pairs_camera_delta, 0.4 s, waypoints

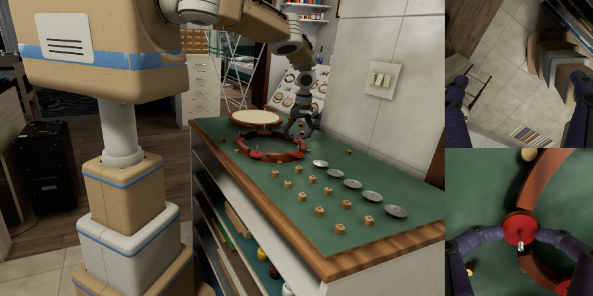R 293 -30 1053, -3 92 40, -94 10 -31, 34, tips 0 -25 130, 0 26 131. L -467 -443 1104, -3 92 40, 88 21 -42, 126, tips 0 75 146, 0 -74 147. Base. Camera 1290, 3 -92 -40

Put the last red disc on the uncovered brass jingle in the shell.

R: position x=+0 y=+2 z=-2 grip=-15 thumb thumb_x=+0 thumb_y=+6 thumb_z=-3 index index_x=+0 index_y=-10 index_z=-4 | L: position x=+0 y=+0 z=+0 | base forward=+0 left=+0 turn_left=+0.0
